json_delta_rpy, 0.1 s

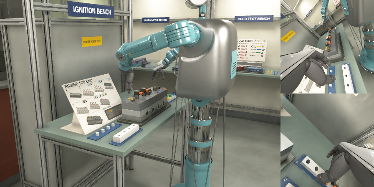R 444 -334 165, -1 -1 -100, 100 0 -1, 43, tips 15 7 125, 15 87 126, 6 44 74. L 270 397 265, 0 0 -100, -50 87 0, 32, tips 16 -23 124, 24 -70 125, 6 -70 125. Base. Camera -383 1492 572, 46 -85 -25, -88 -47 0

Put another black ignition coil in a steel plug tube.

{"right": {"position": {"x": 4.7, "y": -22.2, "z": -4.5}, "rotation": {"roll": 0.3, "pitch": -0.4, "yaw": -0.4}, "grip": 0.46}}
